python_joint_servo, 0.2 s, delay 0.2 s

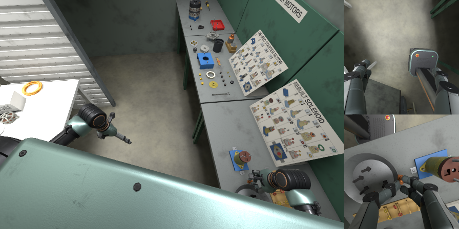R joints -31 34 114 30 -76 8, 277 -348 907, 6 4 -100, 99 9 6, 0, tips 0 -9 146, 12 8 147, -12 3 146. L joints -27 44 123 38 -88 113, 293 359 980, 0 0 -100, 0 -100 0, 126, tips 0 75 145, 12 -74 147, -12 -74 147. Torso joints 915. Base. Camera 116 17 1660, 49 12 -86, 25 -97 0
right.servo_j([-0.533, 0.586, 1.995, 0.532, -1.334, 0.133])
right.gripper.move(0.000)
right.move_thumb(0.000, -0.009, 0.146)
right.move_index(0.012, 0.008, 0.147)
right.move_middle(-0.012, 0.003, 0.146)
left.servo_j([-0.466, 0.772, 2.150, 0.670, -1.543, 1.965])
left.gripper.move(0.126)
left.move_thumb(0.000, 0.075, 0.145)
left.move_index(0.012, -0.074, 0.147)
left.move_middle(-0.012, -0.074, 0.147)
torso.move(0.915)
base.move(0.000, 0.000, 0.000)

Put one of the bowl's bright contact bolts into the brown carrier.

right.servo_j([-0.364, 0.468, 2.034, 0.406, -1.515, 0.887])
right.move_thumb(0.000, -0.006, 0.144)
right.move_index(0.012, 0.002, 0.145)
left.servo_j([-0.466, 0.772, 2.149, 0.671, -1.543, 1.965])
